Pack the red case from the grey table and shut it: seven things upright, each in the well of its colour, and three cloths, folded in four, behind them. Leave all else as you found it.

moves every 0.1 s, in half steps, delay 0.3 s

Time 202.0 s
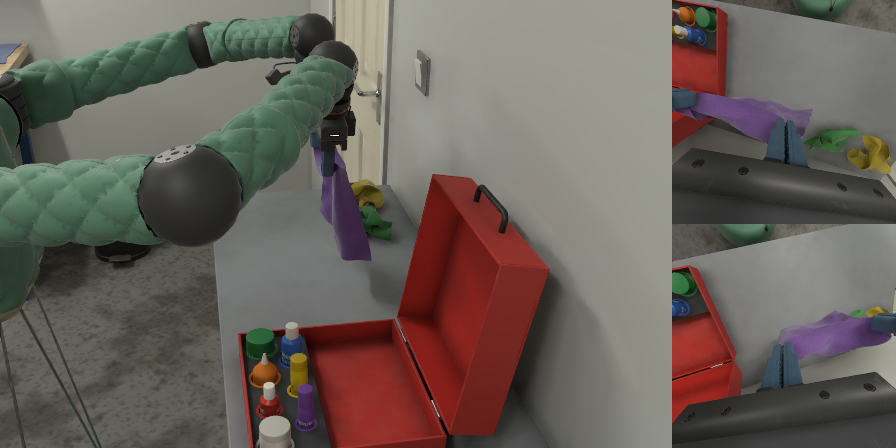C526 R499638580496598521484479596002e457590450 L493638615503598479484521596002e416610725

R498498498 L498498498
hold
L496496498
R496496500500500498500
hold
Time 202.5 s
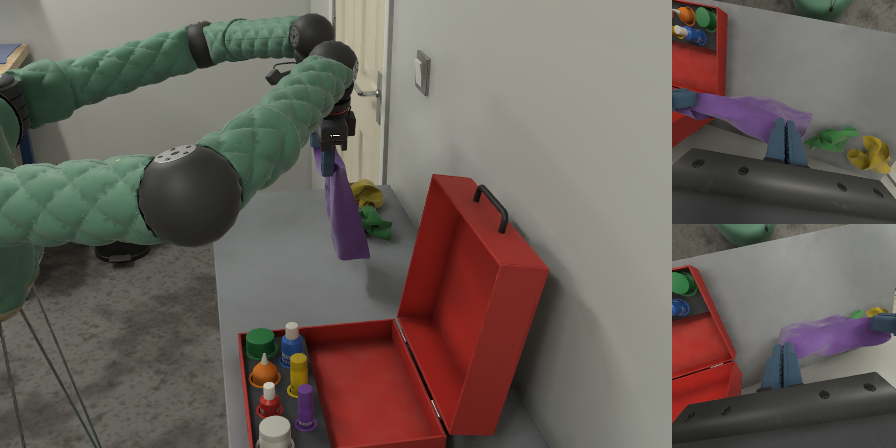C526 R499638580496598521484479596002e457590450 L493638615503598479484521596002e416610725

L498498500
R498498500
hold
hold
hold
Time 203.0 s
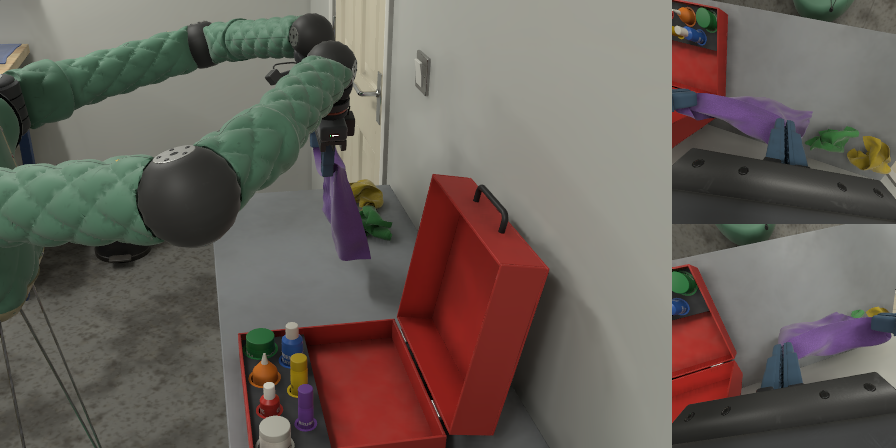C526 R499638579497598521484479596002e457590449 L492638615503598479484521596002e416610725

hold
hold
hold
hold
hold
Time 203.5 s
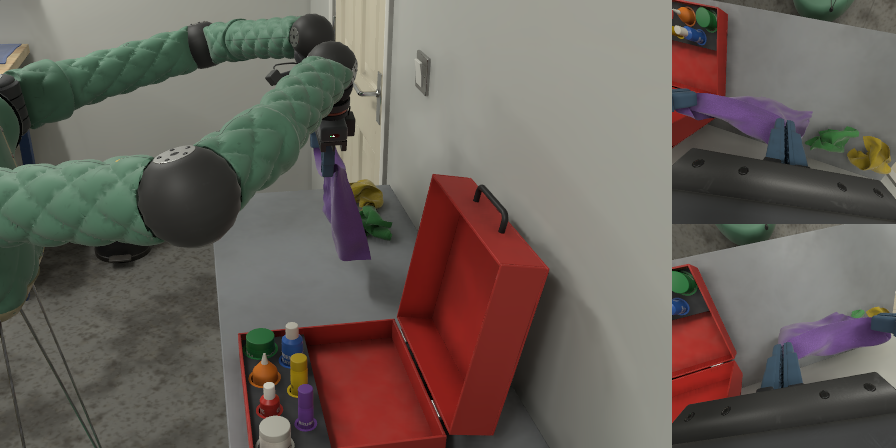C526 R499638579497598521484479596002e457590449 L493638615503598479484521596002e416610725

hold
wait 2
R498496500500504502500 L498496500500496500500e507500493
R498496500500508502500 L498496500500492502500e507498493
R498498500500516504500 L496496500500486502500
R496498498500522504500e503496508 L496496502500482504500
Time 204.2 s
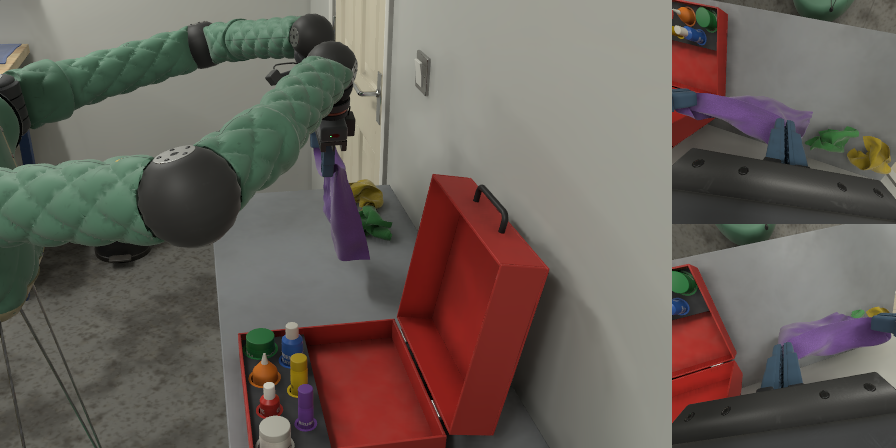C526 R499638579497598521484479596002e457590449 L493638615503598479483521596002e416610725

R496498498499528506500 L498496502497476506500
R498494498499532508500 L498496502497472506500
R498496500499536508500 L498498502499470506500
R498498500499536508500 L498498500499470506500
R498498498499534508500 L498496500497470506500e505498495
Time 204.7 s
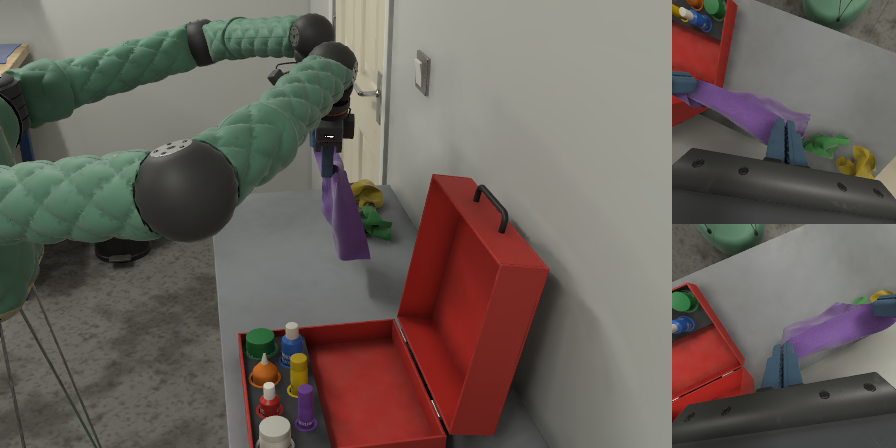C526 R499638579496598521503479598002e456588449 L492638615503598479467521592002e416609725

R498496498499534508500 L496496500497470508500
R498496498499534508500 L496496501497470508500
R498496498499536508500 L498498502499470506500
R498498498499534508500e501492506 L498498502499470506500
R498496498499534506500 L498498502497470506500
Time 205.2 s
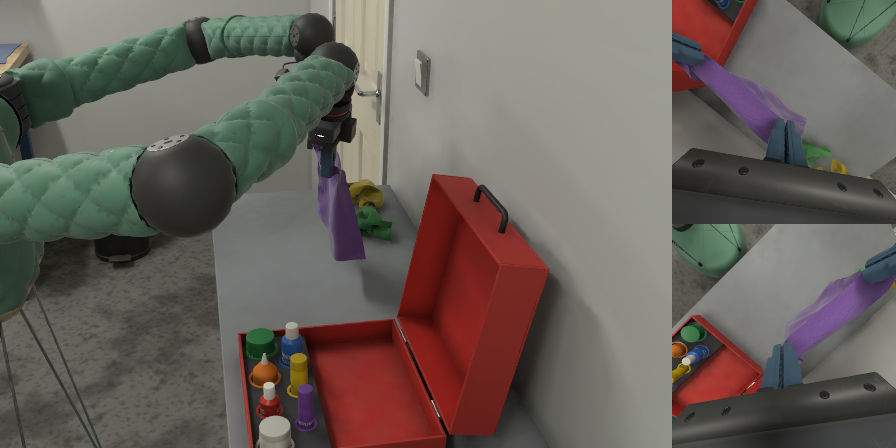C526 R499638579495598522535481592002e456586449 L492638615503597478442520579002e415608726

R498496498499534506500 L498498502497470506500
R496498498499534508500 L498498502499470508500
R497498496499534508500 L498496502499470508500e505494495
R498498496499536508500 L498496502499470506500
R499496496499536508500 L496496501499470506500
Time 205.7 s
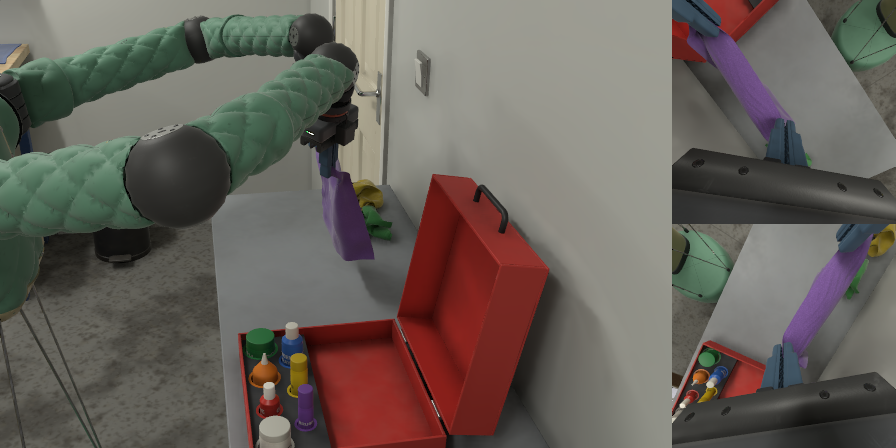C526 R499638579496597523563485576002e454583448 L492638616504597477422517560002e414608726

R498496498499534508500 L496496503499470506500
R498496498499530508500 L498496504497472506500
R498498498499526506500 L498496504497476506500
R499498496498520504500 L498496502500484504500
R498498496498512502500 L498496502502490502500
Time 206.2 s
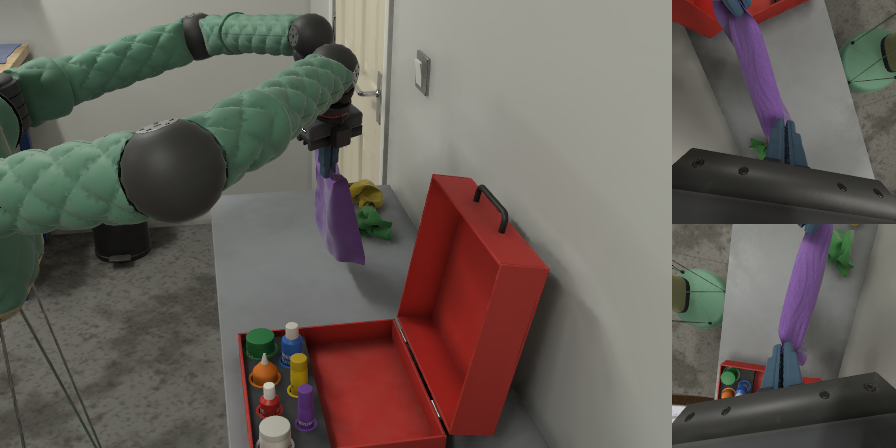C526 R499638578496597524585491552002e453581448 L492638616504597476408513536002e413606727

L498496502502494500500
hold
R498496498500500500500 L498496502500500500500
hold
hold
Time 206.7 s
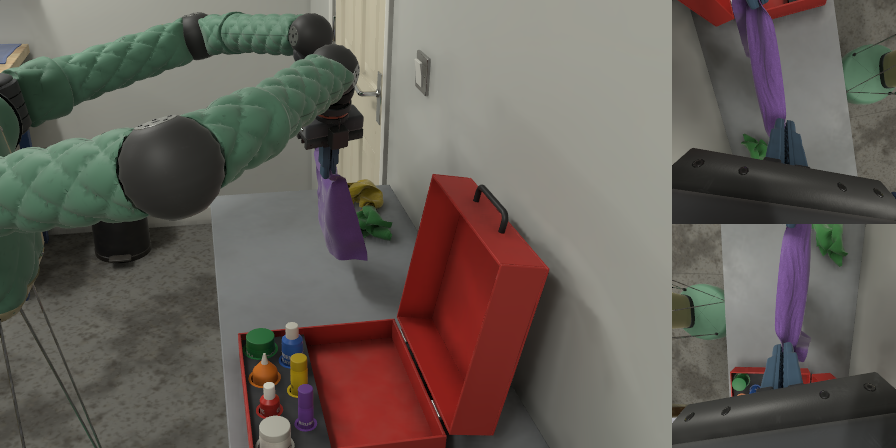C526 R499638578496597524591494541002e453580448 L492638616504597476404510525002e413606727

hold
R496496498
hold
hold
R498496498
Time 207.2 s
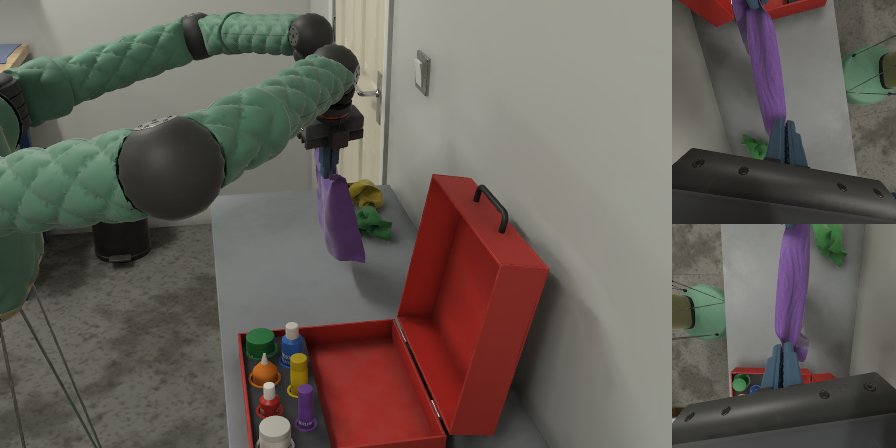C526 R499638578496597524591494541002e453580448 L492638616504597476404510525002e413606727

hold
hold
hold
hold
hold
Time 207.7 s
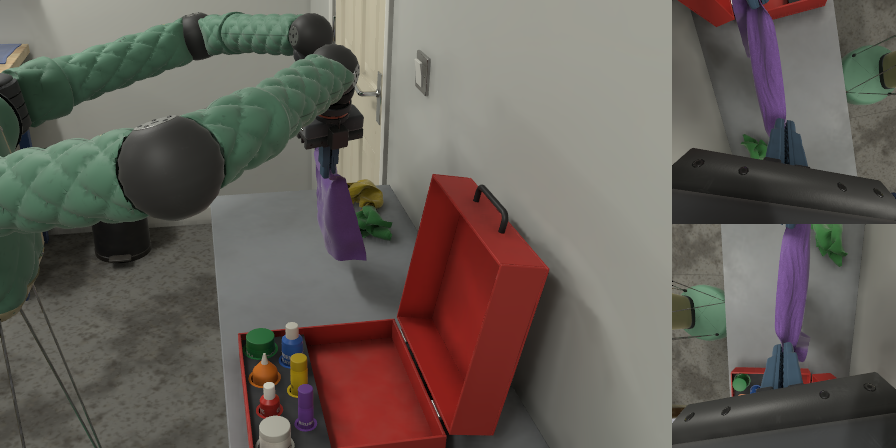C526 R499638578496597524591494541002e453580448 L492638616504597476404510525002e413606727

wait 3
R502498498 L502498502
R508500499 L508500503
R516502500 L518502504
R526504501 L526506503e516504486
R538508503 L536508504
R546512504 L546510506
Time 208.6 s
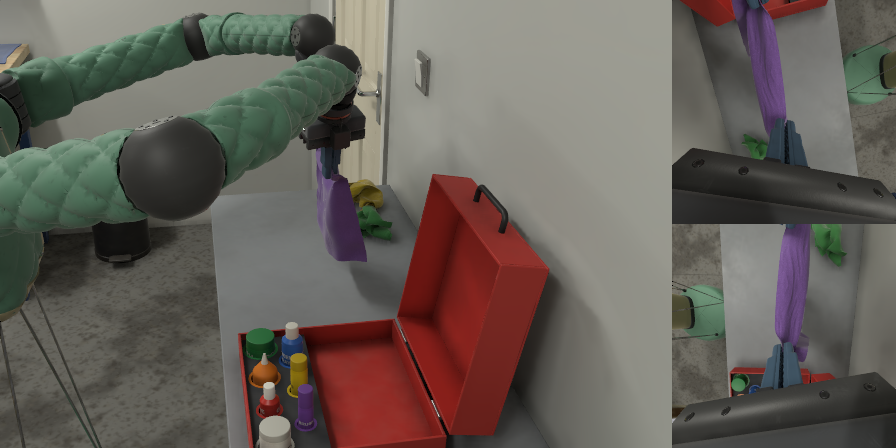C526 R500638578496597524591494541002e453580448 L494638616504597476404510525002e413606727

R554516503 L554514505
R558516503 L558514505
R560514503e525518541 L560514505e534512466
R558514505e525516541 L558514507e531510463
R552514504 L552514506e530512467
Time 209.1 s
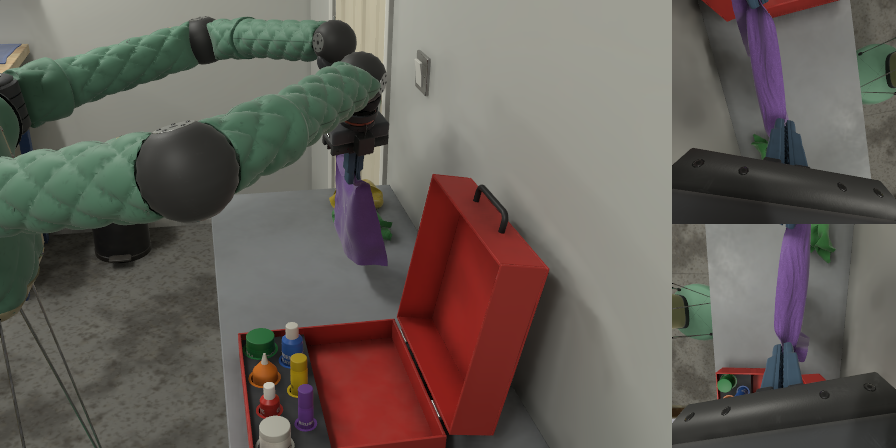C526 R512642579495597524591494541002e456583452 L505642617504597476404510525002e417607723

R544518503 L544518503
R518524498 L518524500
R489532495 L490530497
R465536492 L465534494
R451536492 L453536492
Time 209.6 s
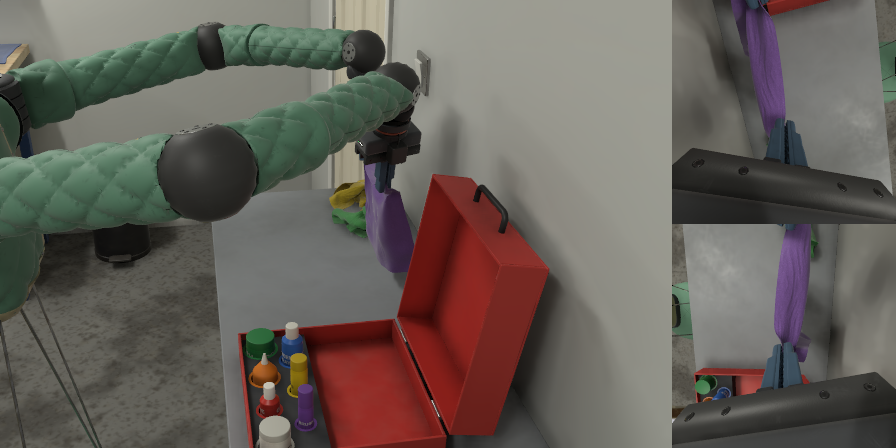C526 R526647581495597524591494541002e460586459 L519647618504597476404510525002e423609717

R447540491 L447540491e490522513
R449542490 L446542493
R449544490 L449544492
R449542490e501516490 L451544492
R451544490 L451544492
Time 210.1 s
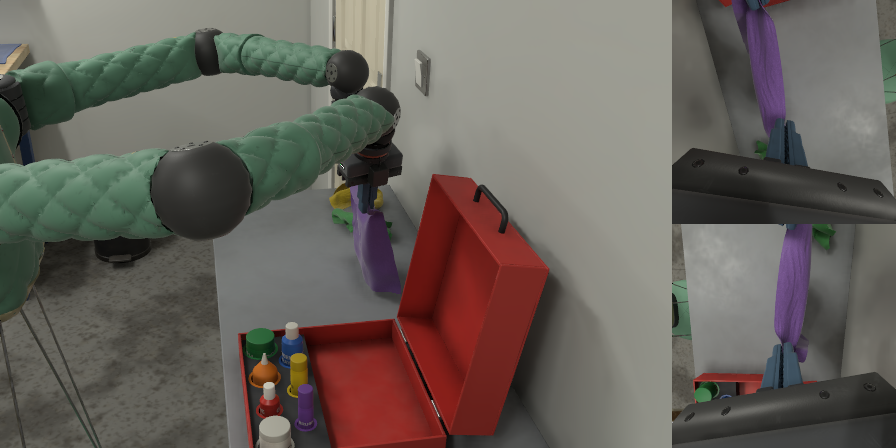C526 R516657579496597524591494541002e459590454 L509657616504597476404511525002e420614721

R449544492 L449544492
R449546492 L448546494
R451544490 L449546492
R451544490 L451544492
R449544490 L451544492
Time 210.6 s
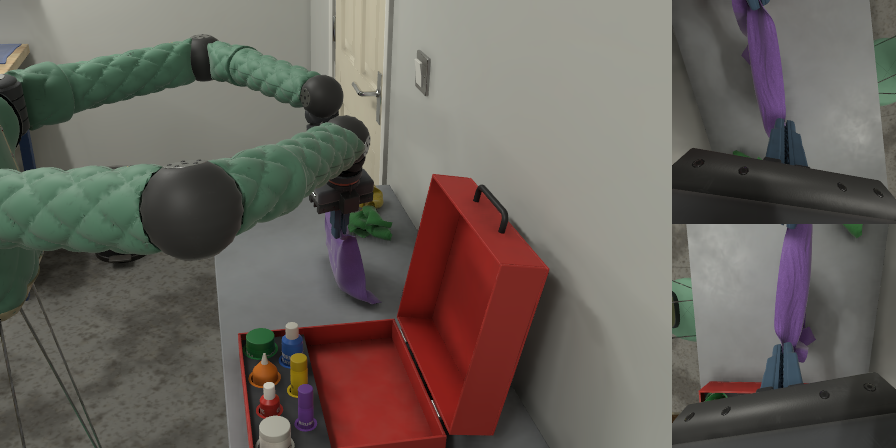C526 R503670576496597524591494541002e457593448 L497670614504597476404511525002e416619726

R451544492 L451544492e493522505
R449546490 L449544492
R451542490e502518498 L450544494
R451542490 L450544494
R453540492 L453540492
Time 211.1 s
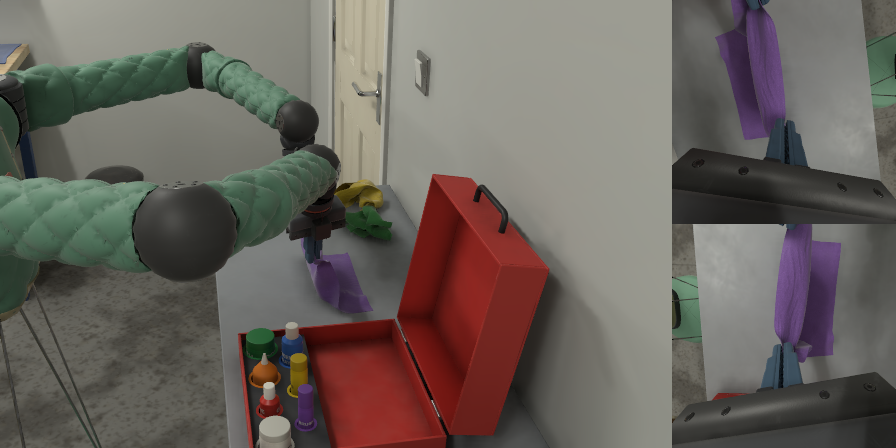C526 R490682574496597524591494541002e456598444 L484682612504597476404510525002e412625730

R453538492 L455538492
R457532493 L457532493
R459526491 L459526493e496512503
R461522491 L461520493
R461520491e502510500 L461518493
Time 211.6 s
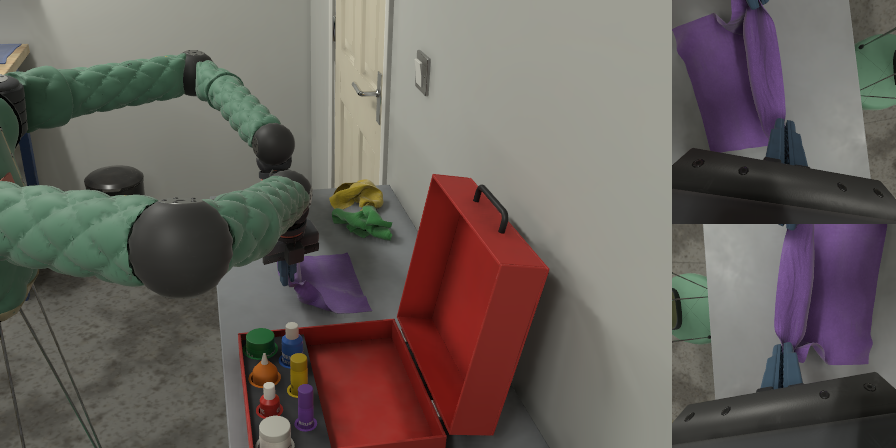C526 R478694572496597524591494541002e455602441 L472694610504597476404510525002e408631733

R463514493 L462516495
R468512494 L466514496
R476508495 L476508497
R486504498 L486502498
hold
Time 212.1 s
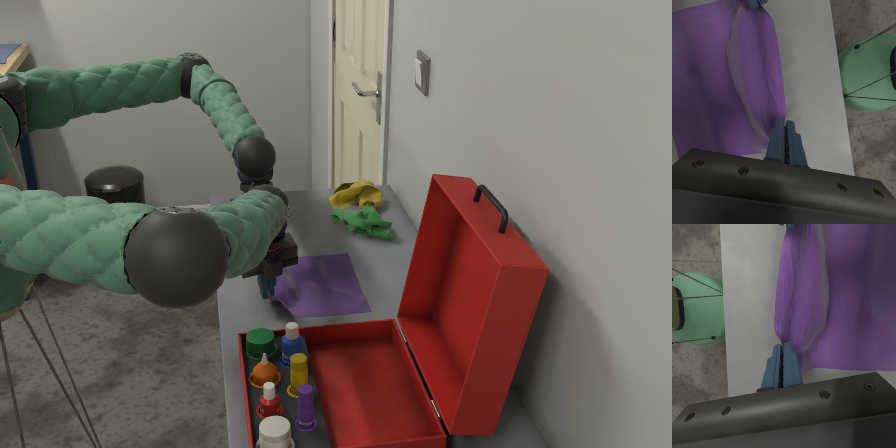C526 R468699570496597524591494541002e454604439 L462700608504597476404510525002e406633735

hold
hold
R496496498500500500509 L498496502500500500510
R495494495500500500529 L496494502500500500529
R495492493498502500500 L494492503502498500500
R495490491496502500512 L493490507504494500508
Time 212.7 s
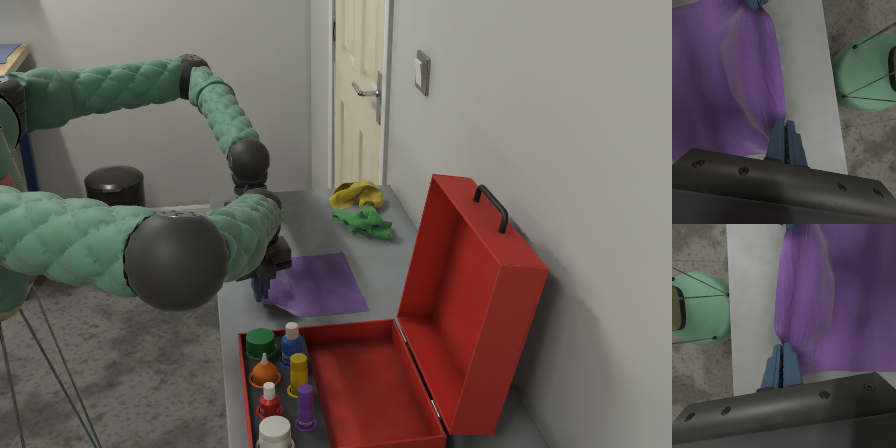C526 R466701570496597524591494541002e454605439 L459701608504597476404510525002e405634735

R497484490492504499500 L493486511508486503500
R499480488488508499507 L494480515512480503507
R500476486484510498500 L494476517513476506500
R500476484484512498507 L494476517515474506507
R500474484484512498500 L494474517515474506500
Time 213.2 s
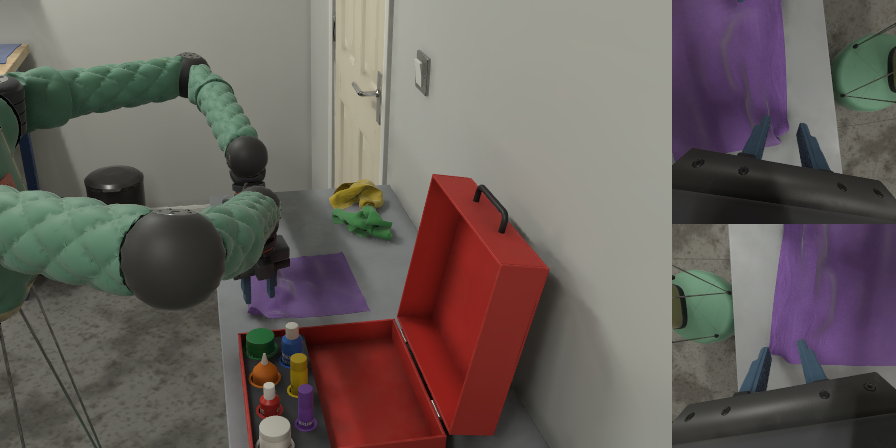C526 R466699568496598521592495540037e454603438 L458699610504598479403509521038e405633736

R500476482484512498506e506470521 L494476517515476506505
R500478484484510498500 L494476517513476506500
R500478486486508498500e506488515 L494480515511480505500e513480490
R499484490490506499500e506490515 L495484511510484503500
R499490494494504499500 L495488507506490503500
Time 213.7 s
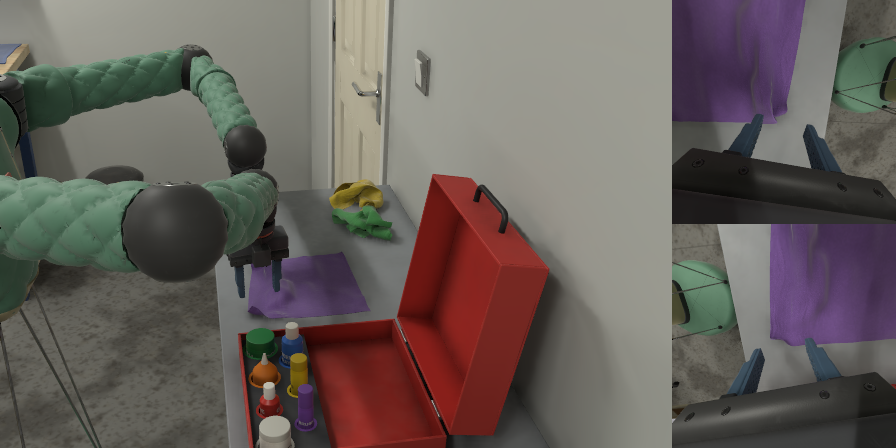C526 R466693564499600508595498530057e454596442 L457693614502600493400502499057e407627734

R498494498
L498498500502498500503
hold
hold
L498496500
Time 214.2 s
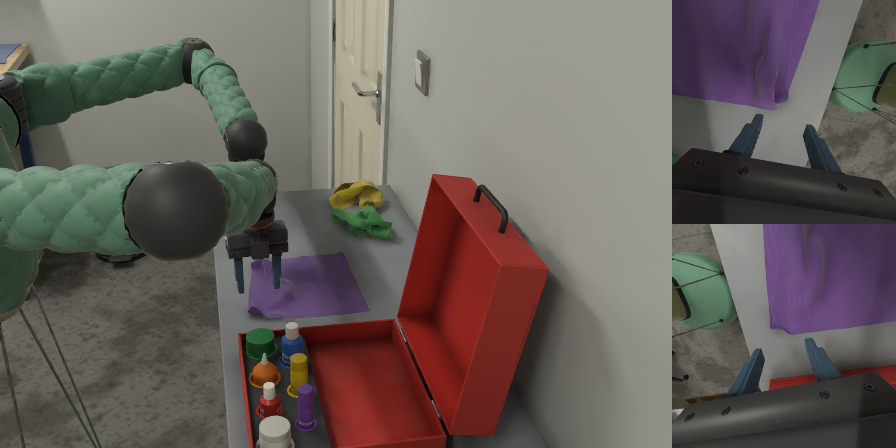C526 R466690562500600500597500526057e454591444 L456690617500600499401500487057e408623733

hold
hold
L498498500
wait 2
R504500500500502500500 L504500500
R512502501500502500503 L512504503
R528508503500502500500 L526510505
R541514507500504500500 L539514507500498500500
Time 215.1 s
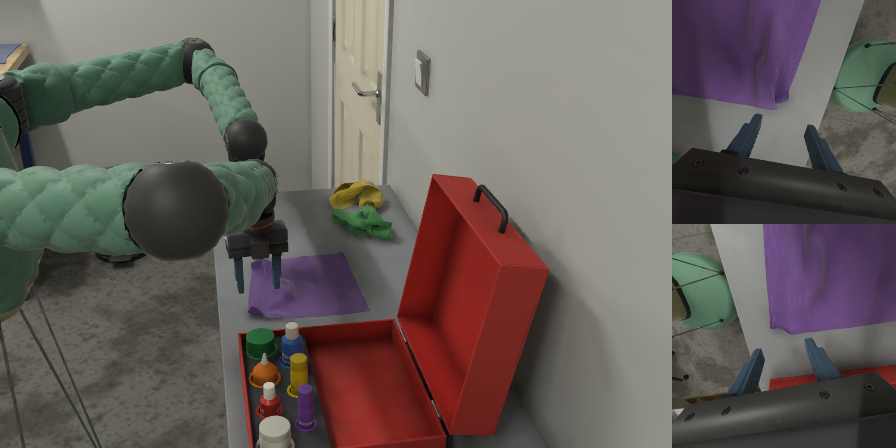C526 R466690562500600500597500526057e454591444 L457690617500600500401500486060e409623733

R557522509500506500500 L553520511
R567526510500506500500e521520529 L563524514500498500503
R565526510500506500500e520516531 L563526514500496498500
R555520511 L553522511
R537518507500504498500 L537520509
